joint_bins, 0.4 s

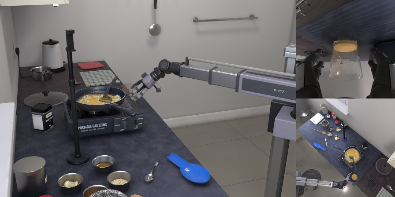R joints 94 128 157 31 -50 -133, 77 -928 824, 35 -67 -66, 89 46 0, 122, tips 19 -68 147, 18 70 147, -18 71 147, -18 -70 147. Torso joints 656. Camera 1690 116 1532, -80 -47 -36, -51 86 0

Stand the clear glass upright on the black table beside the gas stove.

138 105 105 135 122 117 255 128 128 128 128 128 128 128 128 128 128 128 128 127
